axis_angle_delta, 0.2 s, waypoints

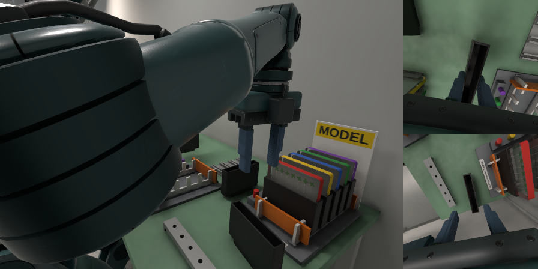R 320 -432 213, -1 0 -100, 99 -16 -1, 50. L 449 86 112, 0 0 -100, -5 -100 0, 24. Base. Camera 54 -651 358, 53 80 -28, 84 -55 1

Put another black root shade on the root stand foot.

right position: 0.0 0.0 0.0
left position: -1.0 -1.2 3.5; rotation: 0.00 0.00 -1.00 5.0; gripper: 0.0
base: 0.0 0.0 0.0
